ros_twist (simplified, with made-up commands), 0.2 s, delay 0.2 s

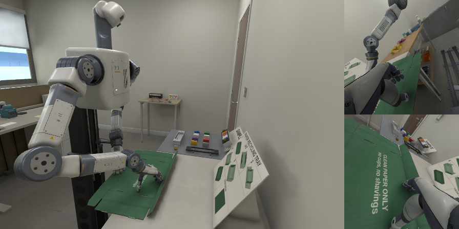R 293 -82 14, 3 2 -100, 52 86 3, 96, tips 15 -14 122, 21 105 124, 4 104 124, -12 105 122, -28 102 103. L 93 -50 31, 18 -33 -92, -49 79 -38, 38, tips 16 -23 124, 21 -75 125, 4 -76 125, -12 -75 122, -27 -84 110. Base. Camera 558 -808 588, -20 94 -26, 98 21 3

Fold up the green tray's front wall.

right_twist: {linear: {x: 0.000, y: 0.000, z: 0.000}, angular: {x: 0.00, y: 0.00, z: 0.00}}
right_gripper: {position: 0.096}
right_thumb: {thumb_x: -0.001, thumb_y: 0.002, thumb_z: 0.005}
right_index: {index_x: 0.000, index_y: 0.000, index_z: 0.000}
right_middle: {middle_x: 0.000, middle_y: 0.000, middle_z: 0.000}
right_ring: {ring_x: 0.000, ring_y: 0.000, ring_z: 0.000}
right_little: {little_x: 0.000, little_y: 0.000, little_z: 0.000}
left_twist: {linear: {x: 0.031, y: 0.004, z: -0.059}, angular: {x: -0.13, y: -0.13, z: 0.08}}
left_gripper: {position: 0.040}
left_thumb: {thumb_x: -0.003, thumb_y: 0.036, thumb_z: 0.005}
left_index: {index_x: 0.000, index_y: -0.012, index_z: 0.004}
left_middle: {middle_x: 0.000, middle_y: -0.006, middle_z: 0.004}
left_ring: {ring_x: 0.000, ring_y: 0.000, ring_z: 0.000}
left_little: {little_x: 0.000, little_y: 0.000, little_z: 0.000}
cmd_vel: {linear: {x: 0.000, y: 0.000}, angular: {z: 0.00}}
